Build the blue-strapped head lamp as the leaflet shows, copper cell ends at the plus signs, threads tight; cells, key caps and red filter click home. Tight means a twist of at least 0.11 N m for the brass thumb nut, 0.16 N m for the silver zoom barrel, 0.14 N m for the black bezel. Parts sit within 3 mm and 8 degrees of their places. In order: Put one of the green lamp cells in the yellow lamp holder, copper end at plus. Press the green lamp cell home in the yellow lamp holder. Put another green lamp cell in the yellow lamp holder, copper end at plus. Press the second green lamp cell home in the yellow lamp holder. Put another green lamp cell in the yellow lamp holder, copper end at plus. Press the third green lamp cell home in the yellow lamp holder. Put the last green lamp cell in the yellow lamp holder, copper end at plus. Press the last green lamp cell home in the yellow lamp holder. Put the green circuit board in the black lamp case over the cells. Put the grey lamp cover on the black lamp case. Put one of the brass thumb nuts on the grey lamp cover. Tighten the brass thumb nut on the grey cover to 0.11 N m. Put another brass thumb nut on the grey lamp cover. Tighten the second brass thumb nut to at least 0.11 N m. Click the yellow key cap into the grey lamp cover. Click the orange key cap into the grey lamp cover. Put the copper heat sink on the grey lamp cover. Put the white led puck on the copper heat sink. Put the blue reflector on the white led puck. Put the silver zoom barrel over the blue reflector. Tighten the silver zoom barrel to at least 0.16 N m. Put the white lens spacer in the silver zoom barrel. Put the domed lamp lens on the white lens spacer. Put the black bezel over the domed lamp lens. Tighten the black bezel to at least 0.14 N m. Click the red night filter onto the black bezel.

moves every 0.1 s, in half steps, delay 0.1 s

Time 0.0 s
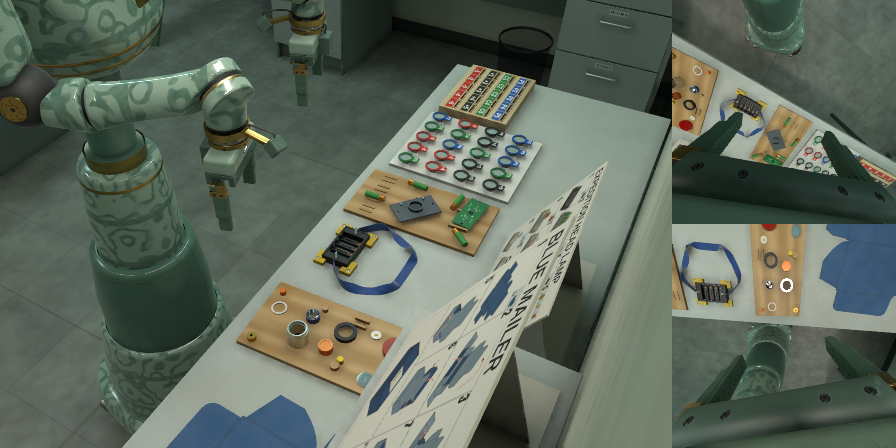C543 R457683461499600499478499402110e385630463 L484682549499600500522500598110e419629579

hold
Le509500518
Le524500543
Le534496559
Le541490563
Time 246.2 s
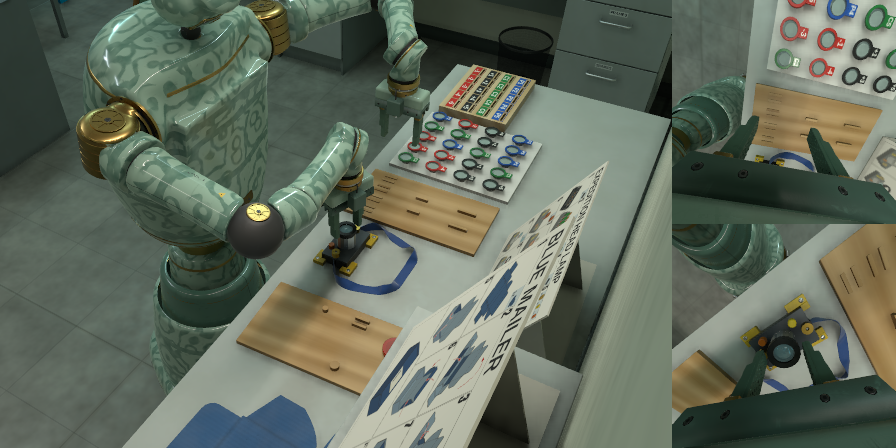C543 R502745511499600499563501578050e465688450 L533726566499600500587501450068e525669638

R498500499501388498500e492536504
R500500500501388498500
R500500500498388499500
R499500502498388499500
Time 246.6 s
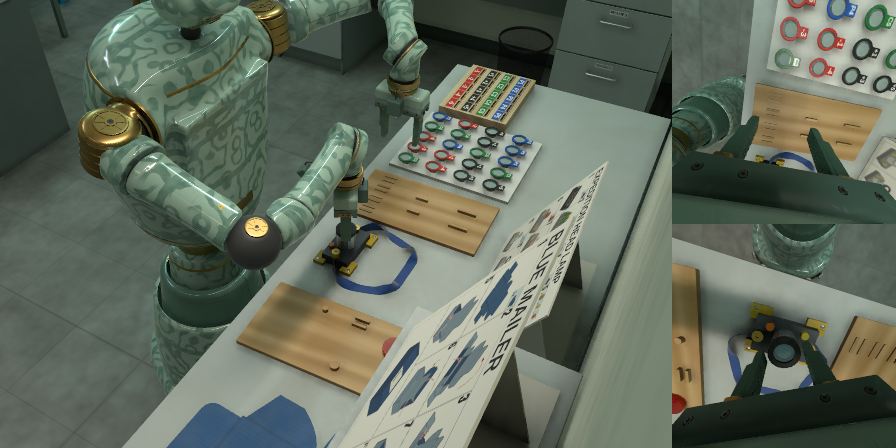C543 R502745511500600499482501598050e463695451 L533726566499600500587501450068e525669638

R497500501500388500500e491534510
R498500499500388500500
R500500500500388500500
R499500502500390500500
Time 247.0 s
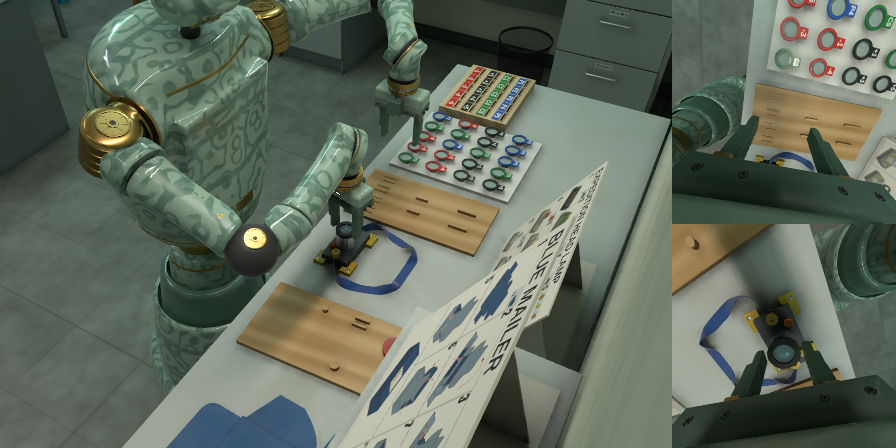C543 R502746511500600499414500551050e461702453 L533726566499600500587501450068e525669638

R499500502500400500500e492530512
R498498499500418500500
R498498499500452500500
R500500500500484500483
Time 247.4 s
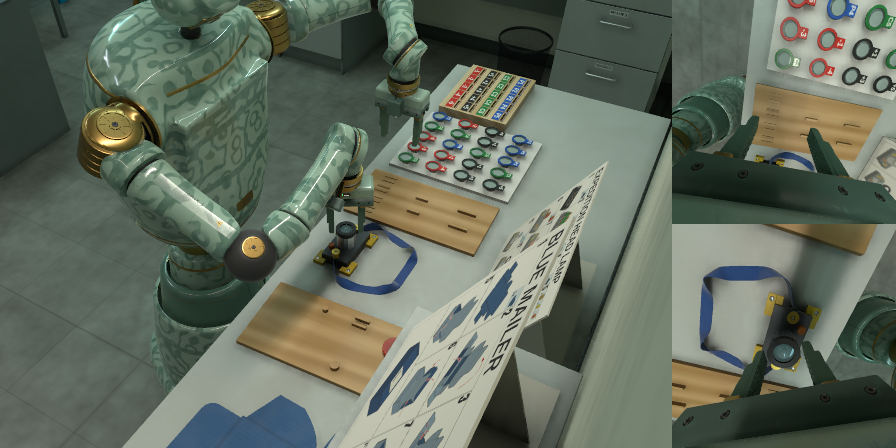C543 R502746511500600499400500493050e460706455 L533726566499600500587501450068e525669638

R500500500
hold
hold
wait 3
R498500499500542500500
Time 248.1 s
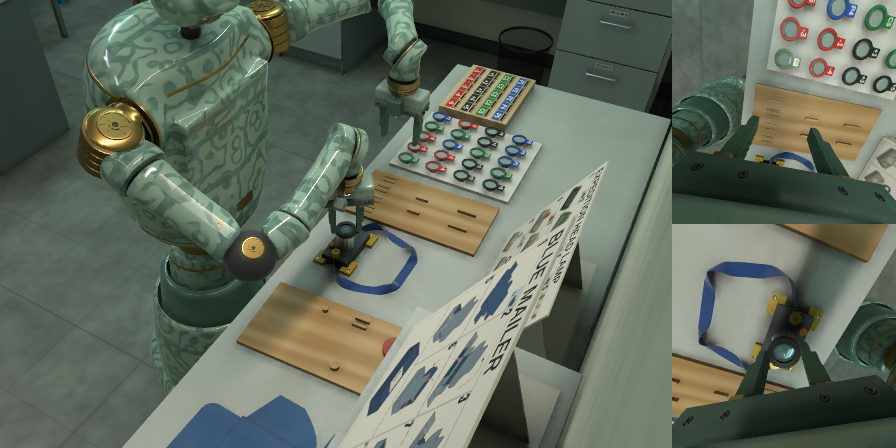C543 R502746511500600499400500493043e460706455 L533726566499600500587501450068e525669638

R498500499500584500500e505482491
R498502499500602500500
R498502499500608500500
R497502501500612500500
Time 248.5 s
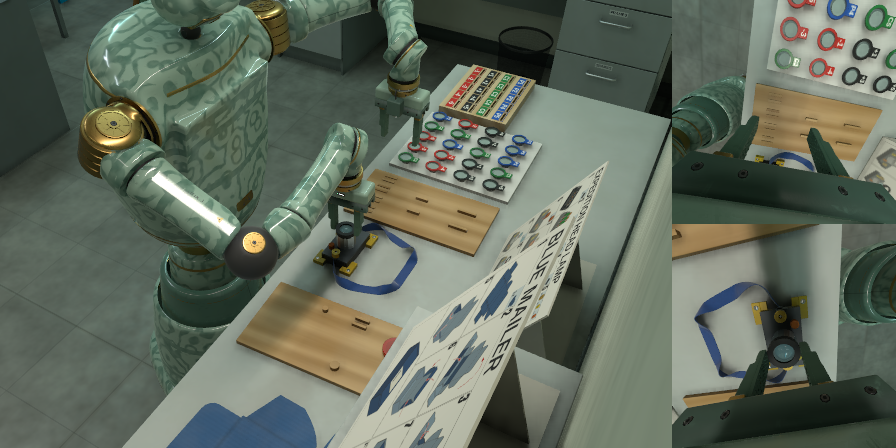C543 R502746511500600499421500561043e461701452 L533726566499600500587501450068e525669638

R497502501500612500500e509472492
R498502499500612500500
R498502499500612500500
R498502499500612500500e506474495
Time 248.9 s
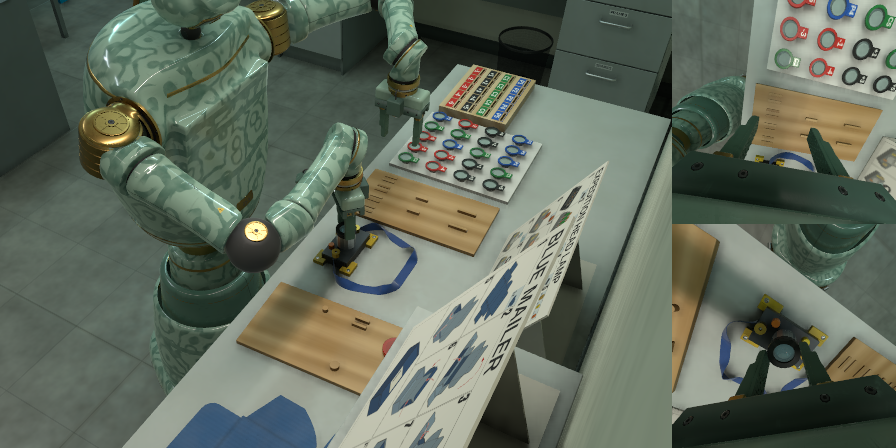C543 R502746511500600499494501600043e463694450 L533726566499600500587501450068e525669638

R497502501500614500500
R497502501500614500500
R497502501500612500500
R500502500500612500500
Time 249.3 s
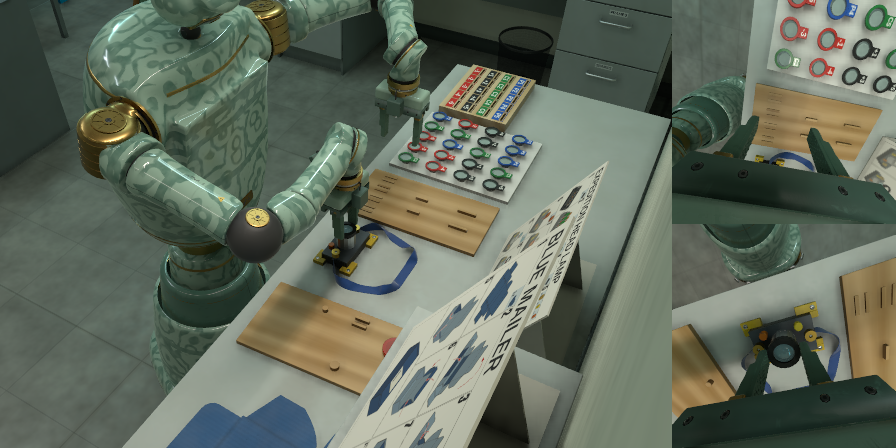C543 R502746511500600499572500569043e465687450 L533726566499600500587501450068e525669638

R500502500500612500500e504478499
R500502500500612500500
R499502502500612500500
R499502502500612500500
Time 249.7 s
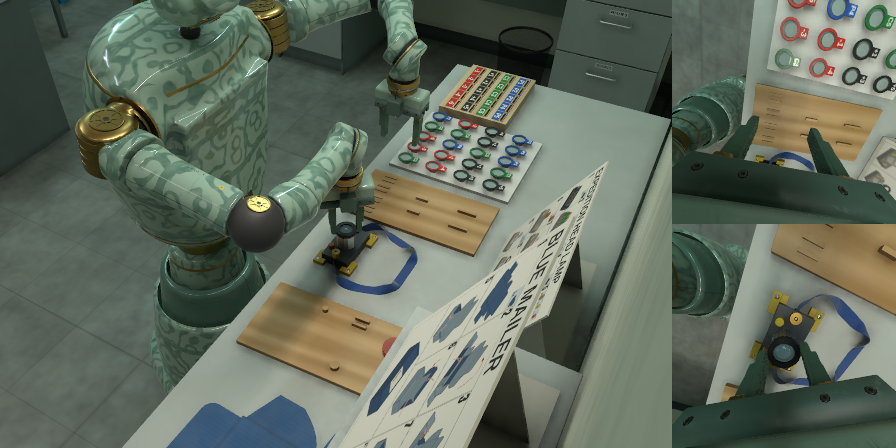C543 R502746511500600499600500491043e466681450 L533726566499600500587501450068e525669638

R500502500500612500500
R498502499500612500500
R498502499500612500500
R500502500500612500500e505476506
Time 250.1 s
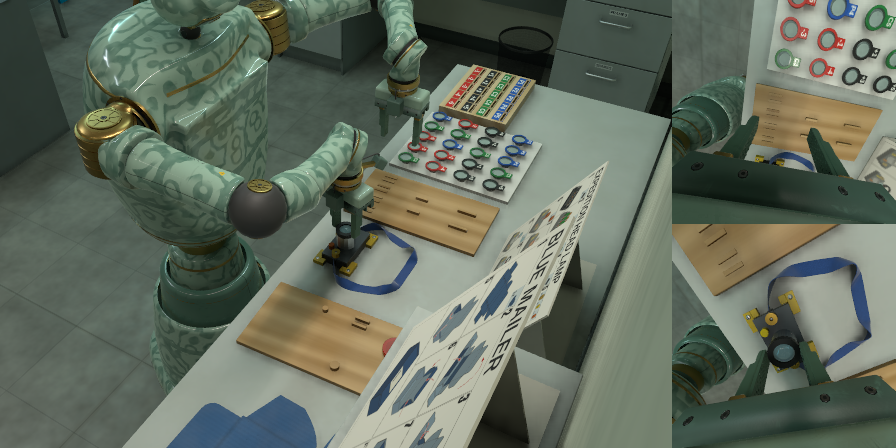C543 R502746511500600499558500419043e467674450 L533726566499600500587501450068e525669638

R500502500500612500500
R500502500500612500500
R500502500498612499500
R500502500498612499500
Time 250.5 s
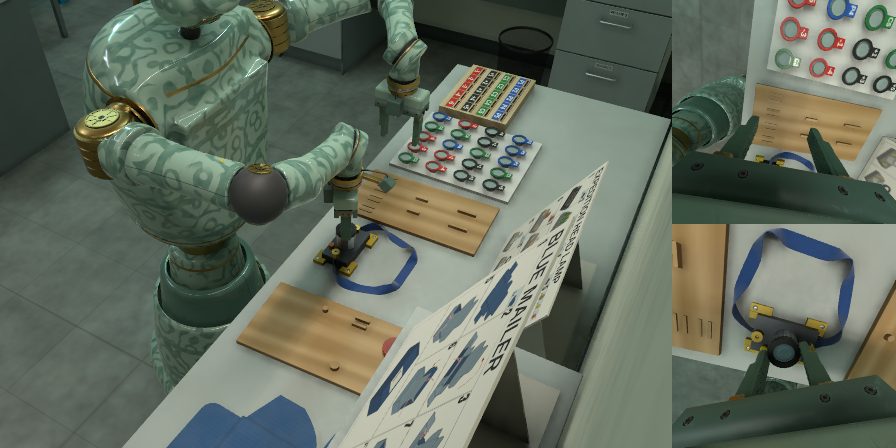C543 R502746511500600499476499403043e468667452 L533726566499600500587501450068e525669638

R500500500501610498500
R498500499500600500500
R498500499500582500510
R497500501498548499507e502490507
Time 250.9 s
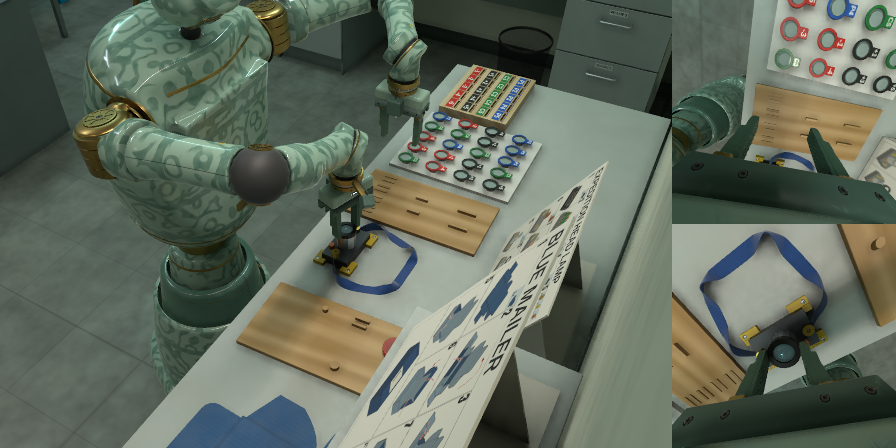C543 R502746511500600500416500445047e469660455 L533726566499600500587501450068e525669638

hold
R500498500
R500498500500492500500
R500498500500458500500
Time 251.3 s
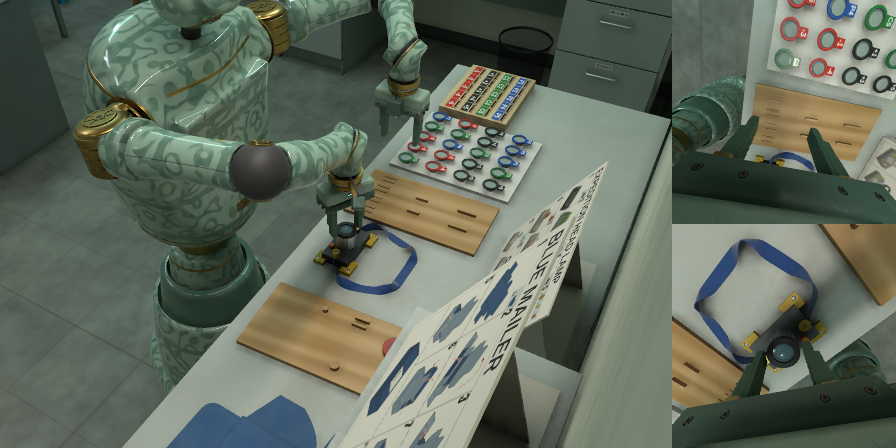C543 R502745511500600499414500450050e469660455 L533726566499600500587501450068e525669638

R500500500500420500500
R500500500500400500500
R500500500500392500500
R497500501500388500500
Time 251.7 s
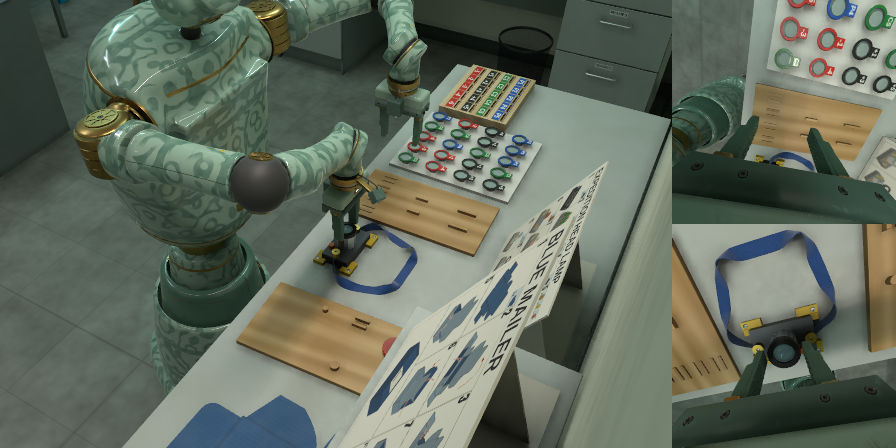C543 R503746511500600499467499406050e468666452 L533726566499600500587501450068e525669638

R497500501500386500500
R500500500500388500500
R500500500500388500500
R498498499500388500500
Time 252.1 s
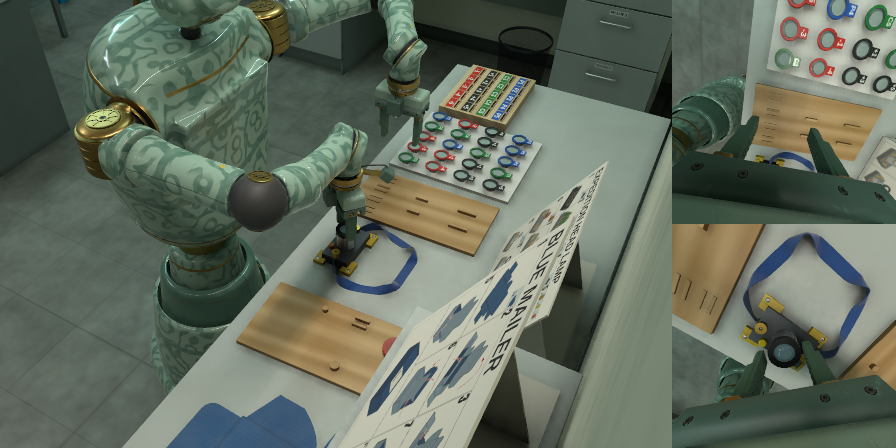C543 R502746511500600500550500414050e467673450 L533726566499600500587501450068e525669638

R498498499500388500500
R500500500498386499500e496536499
R499500502498386499500
R499500502500388500500
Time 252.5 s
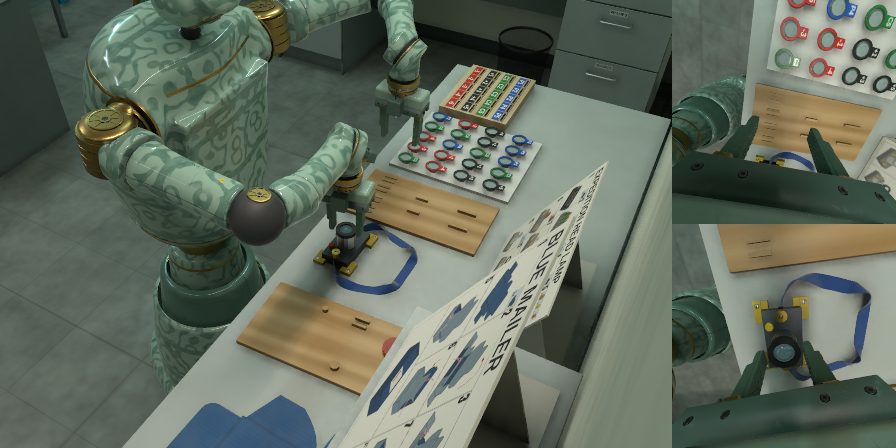C543 R502746511500600499598500482050e466681450 L533726566499600500587501450068e525669638

R498500499500388500500
R498500499500388500500
R500500500500388500500
R500500500500388500500e492534504
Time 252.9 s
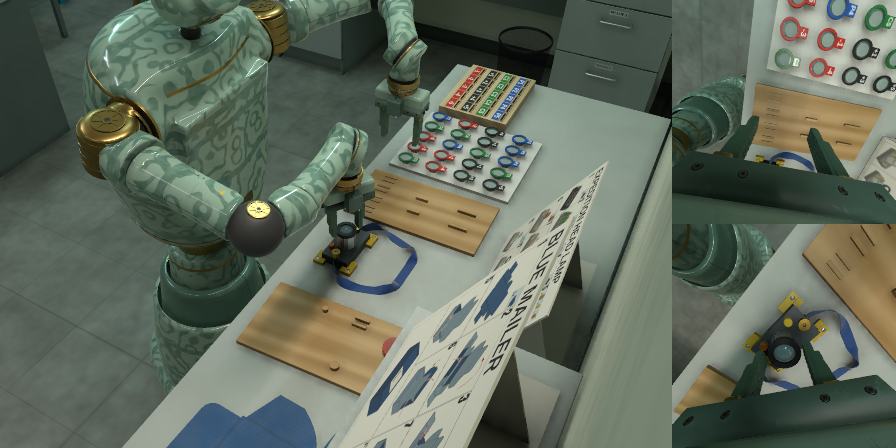C543 R502746511500600500578501563050e465687450 L533726566499600500587501450068e525669638

R497500501501388498500
R498500499501388498500
R500500500498388499500
R500500500498388499500e495532509
